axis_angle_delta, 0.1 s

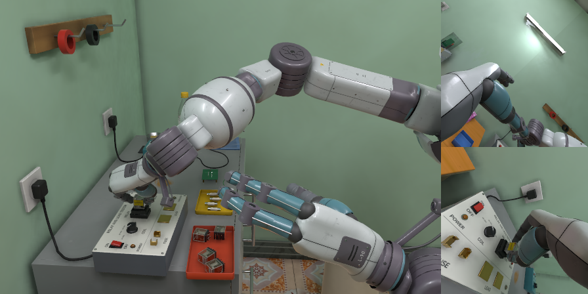R 938 -51 915, 3 -61 -79, 100 0 4, 12, tips 22 34 153, 23 78 155, 9 56 78. L 629 297 1139, 66 -74 10, -66 -64 -39, 119, tips 21 13 152, 30 -130 154, 6 -130 154. Camera 657 797 1405, 7 -92 -37, -100 -8 -1

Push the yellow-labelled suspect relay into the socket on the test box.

right position: 0.0 -0.1 -0.7; rotation: 0.03 -0.68 -0.74 0.7; gripper: 0.0; thumb: 0.2 1.4 -0.4; index: 0.2 -1.4 -0.4; middle: 0.0 0.0 0.0
left position: 0.1 0.0 0.0; rotation: -0.34 0.67 0.65 0.1
